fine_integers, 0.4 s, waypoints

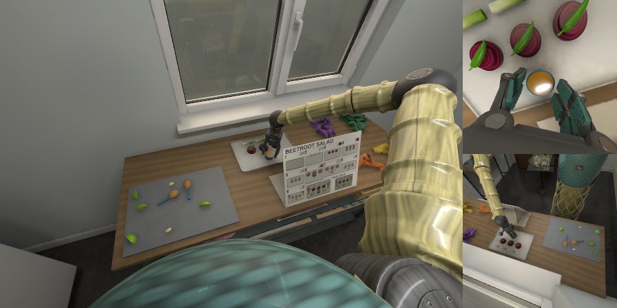R 743 -420 60, 0 0 -100, -58 -81 0, 59. Base. Head -15 48. Camera 127 -21 816, 65 -17 -74, -26 -97 0
74279,-42049,6014,-29903,9563,70,5868,0,0,0,-2614,8378

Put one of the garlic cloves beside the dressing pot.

73664,-34979,9355,-31005,5301,60,5152,25,0,2,-2608,8377
